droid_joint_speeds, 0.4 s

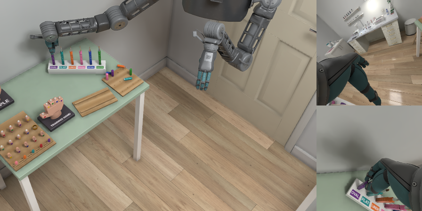R joints 21 43 38 55 -14 -109 105, 289 -797 889, 11 3 -99, -95 -31 -11, 5, tips 14 37 124, 24 58 125, 6 57 125, -10 42 56. L joints 25 -9 -37 120 -16 -115 29, 460 -3 1068, 0 0 -100, -100 0 0, 96, tips 15 12 123, 21 -106 124, 4 -106 125, -13 -107 122. Torso joints 397. Base. Camera 1718 -43 2301, -65 -7 -76, -19 98 7

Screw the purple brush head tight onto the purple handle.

[0.70, 0.21, 0.00, -0.94, -0.20, -0.05, 0.98, 1.00, 0.000, 0.000, 0.000, 0.000, 0.000, 0.000, 0.000, 0.000, 0.000, 0.000, 0.000, 0.000, 0.00, 0.00, 0.00, 0.00, 0.00, 0.00, 0.00, 0.00, 0.000, 0.000, 0.000, 0.000, 0.000, 0.000, 0.000, 0.000, 0.000, 0.000, 0.000, 0.000, 0.000, 0.000, 0.000, 0.000]
